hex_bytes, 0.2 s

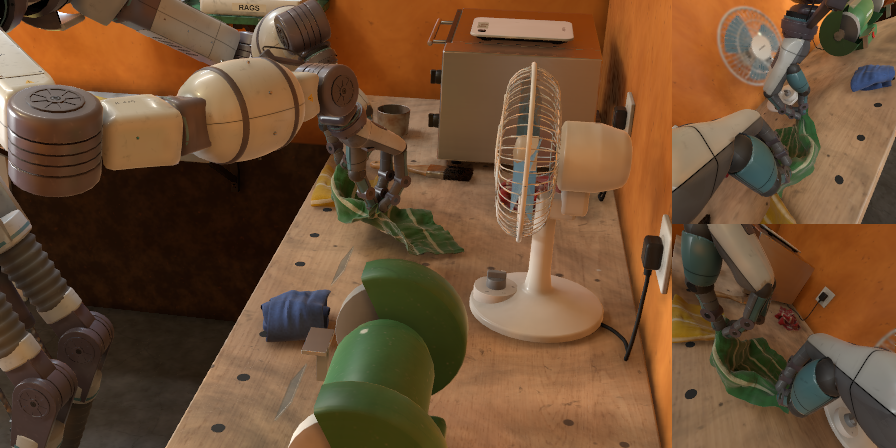R 72 649 1514, 1 100 1, 84 -1 54, 0, tips 22 53 151, 30 67 153, 6 67 153. L 19 627 1659, 0 100 -1, -78 1 62, 0, tips 22 -52 150, 30 -69 153, 6 -70 153. Base. Camera 1614, 0 42 91, 100 -1 0

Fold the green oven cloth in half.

8117426F681F7F68B3FF680080080080080080080080080082E82D76880A7FF7B3FEC800800800800800800800800800800800800
